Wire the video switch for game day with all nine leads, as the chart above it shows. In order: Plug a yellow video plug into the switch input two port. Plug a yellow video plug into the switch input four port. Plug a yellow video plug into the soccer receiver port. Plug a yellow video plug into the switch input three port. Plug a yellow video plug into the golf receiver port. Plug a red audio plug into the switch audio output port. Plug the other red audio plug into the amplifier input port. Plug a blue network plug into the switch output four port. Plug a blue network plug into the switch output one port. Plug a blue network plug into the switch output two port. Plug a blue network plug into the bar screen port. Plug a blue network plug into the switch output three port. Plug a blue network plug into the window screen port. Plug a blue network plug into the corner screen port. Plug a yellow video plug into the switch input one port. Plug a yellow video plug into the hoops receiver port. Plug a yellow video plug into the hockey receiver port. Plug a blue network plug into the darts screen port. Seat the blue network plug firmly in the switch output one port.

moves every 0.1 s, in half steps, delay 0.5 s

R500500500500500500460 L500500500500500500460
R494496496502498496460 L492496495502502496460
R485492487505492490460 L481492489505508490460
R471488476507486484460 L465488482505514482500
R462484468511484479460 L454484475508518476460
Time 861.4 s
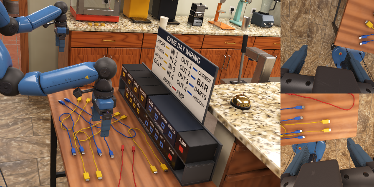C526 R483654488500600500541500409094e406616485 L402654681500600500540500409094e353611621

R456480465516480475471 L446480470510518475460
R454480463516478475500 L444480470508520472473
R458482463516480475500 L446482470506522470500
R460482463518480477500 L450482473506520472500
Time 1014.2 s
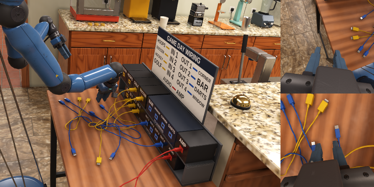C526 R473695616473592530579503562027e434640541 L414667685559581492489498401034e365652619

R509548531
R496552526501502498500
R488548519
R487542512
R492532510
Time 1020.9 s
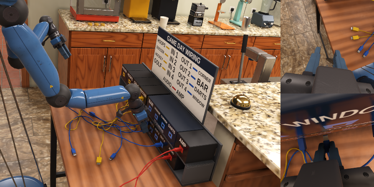C526 R533700564538591515536500407014e438644522 L414667685559581492489498401034e365652619

R516500504
R518500505
R519500505
R523500507
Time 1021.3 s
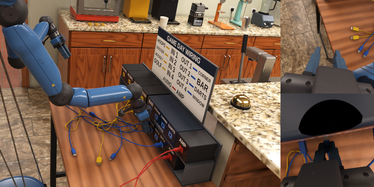C526 R535700565538592515536500407014e440643523 L414667685559581492489498401034e365652619

R525500507
R525500507
R529500509
R532500510
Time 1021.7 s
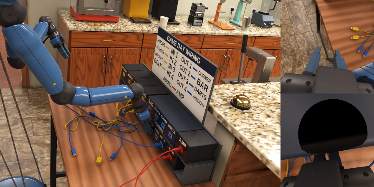C526 R536700565537592514536500407014e442641524 L414667685559580492489498401034e365652619

R536500512
R507508503499500502500
hold
hold
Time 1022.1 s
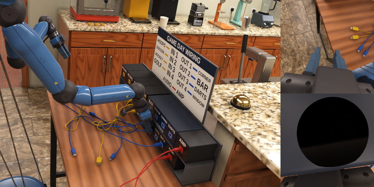C526 R536700565536592514536500407014e444640525 L413667685559580492489498401034e365652619

hold
hold
hold
hold
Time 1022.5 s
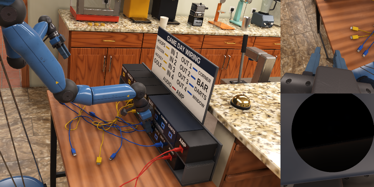C526 R536700565534593513536500407014e444640525 L414667685559581492489498401034e365652619

R511506504
R517506506
R521508508
R524508509
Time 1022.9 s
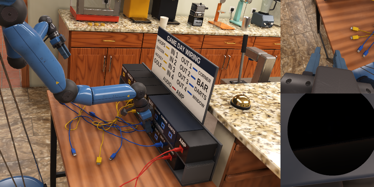C526 R536700565534593513536500407014e444640525 L414667685559580492489498401034e365652619

R528508511
R534508513
R537508514
R541508516
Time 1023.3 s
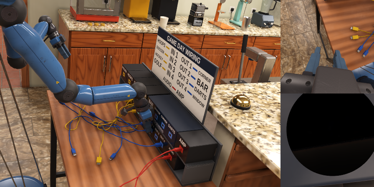C526 R536700565533593513536500407014e445639525 L413667685559580492489498401034e365652619

R507508503500500500500
hold
hold
hold
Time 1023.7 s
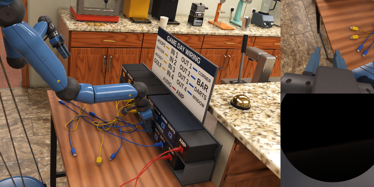C526 R537700565531594512536500407014e447638526 L413667685559580492489498401034e364652619

hold
hold
R502502501 B500500500
hold
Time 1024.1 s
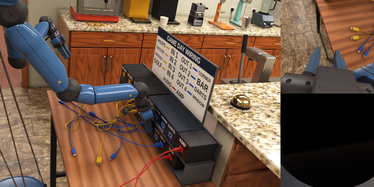C526 R537700565531594512536500407014e446639526 L414667685559581492489498401034e365652619

hold
hold
R504502501500500500514
hold
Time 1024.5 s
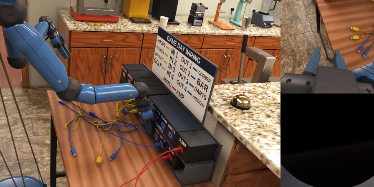C526 R537700565531594512536500407014e446639526 L414667685559581492489498401034e365652619

hold
hold
hold
hold
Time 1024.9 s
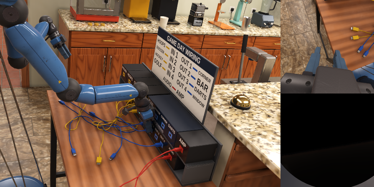C526 R537700565531594512536500407014e446639526 L414667685559581492489498401034e365652619

R499496502
R492476499
R484448498500498500500
R480422501499492502500
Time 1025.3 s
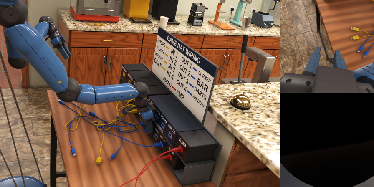C526 R537700565531594512536500407027e446639526 L414667685559581492489498401034e365652619

R480404507499486502500
R478398513501482503500
R475410520501476503500
R469440525499468504500
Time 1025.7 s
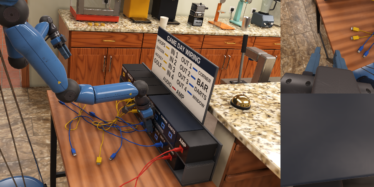C526 R536695565531594512536500407028e444640525 L415667686559581492489498401034e365652619

R460470527497462503500
R456488526497462501500
R456496526498464499500
R456498524498464499500
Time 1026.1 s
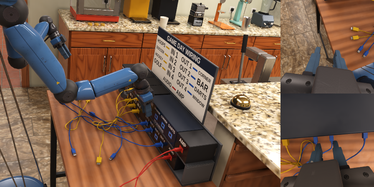C526 R531674568528594517549501413028e444640526 L414667685559581492489498401034e365652619

R456496524498462499500
R456498526498462499500
R456498526498462499500
R456498526498464499500
